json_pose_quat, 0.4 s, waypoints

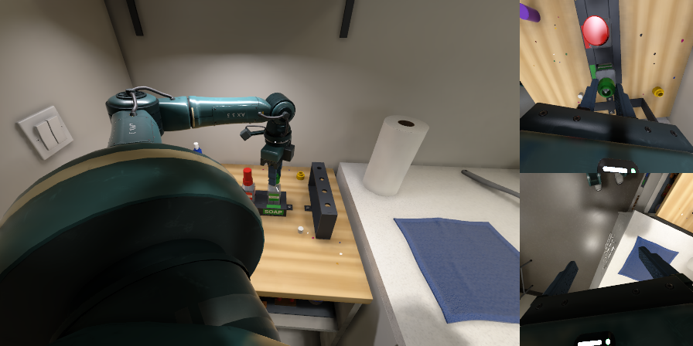R 402 -111 1240, 0 0 -100, 0 100 0, 110. L 369 500 1002, 0 1 -100, 81 58 0, 29. Base. Head 60 38. Camera 73 75 1418, 40 68 -61, 87 -50 0
{"right": {"position": [0.402, -0.111, 1.240], "rotation": [0.000, 0.001, 1.000, 0.001], "gripper": 0.110}, "left": {"position": [0.369, 0.500, 1.002], "rotation": [0.004, -0.456, -0.890, -0.003], "gripper": 0.029}, "base": [0.000, 0.000, 0.000], "head": [1.046, 0.658]}

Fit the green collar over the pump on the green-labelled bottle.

{"right": {"position": [0.402, -0.111, 1.239]}, "left": {"position": [0.369, 0.500, 0.996], "rotation": [0.003, -0.456, -0.890, -0.004], "gripper": 0.026}}
